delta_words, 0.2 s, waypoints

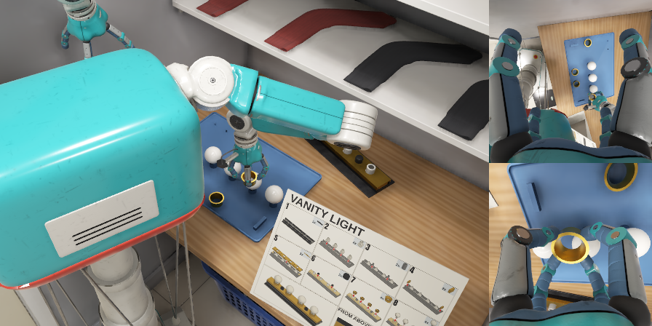R 33 1040 909, 8 99 -8, 3 8 100, 37, tips 0 -26 122, 25 0 122, 0 24 122, -25 0 122. L -311 647 942, 0 93 37, 4 -37 93, 126, tips 0 73 123, 73 0 123, 0 -73 123, -73 0 123. Base. Camera 1157, 1 73 68, 100 -2 0

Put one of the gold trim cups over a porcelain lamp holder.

R left 1 up 2 away 28 tipaway 1 cw 9 tipright 1 close 15t500508497i486500495m500487495r514500495 L right 0 tipaway 0 B500500500
